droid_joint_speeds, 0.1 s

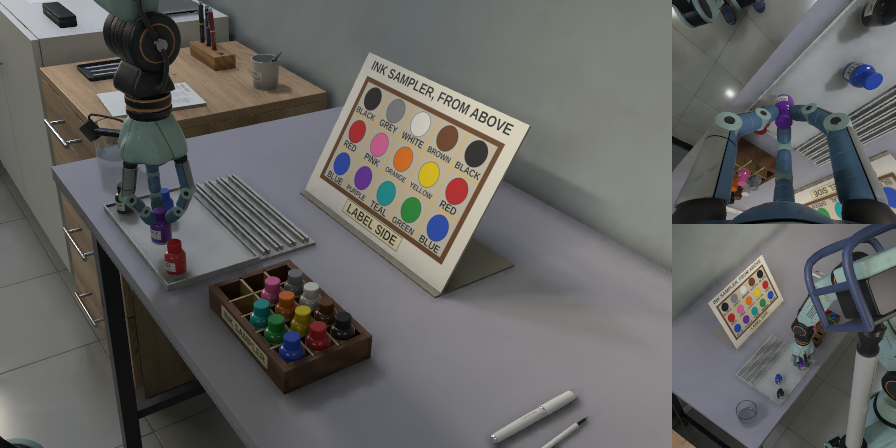R joints -26 29 126 -12 18 -7, 330 175 831, 1 0 -100, 72 70 0, 15, tips 0 -16 146, 14 8 146, -13 8 147. Torso joints 274. Base. Camera 479 -731 1343, 10 86 -51, 100 -9 4

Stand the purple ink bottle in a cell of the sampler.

[0.22, -0.31, -0.06, 0.23, 0.35, -0.45, 1.00, 0.000, 0.000, 0.000, 0.000, 0.000, 0.000, 0.000, 0.000, 0.000, 0.000, 0.000, 0.000, 0.00]
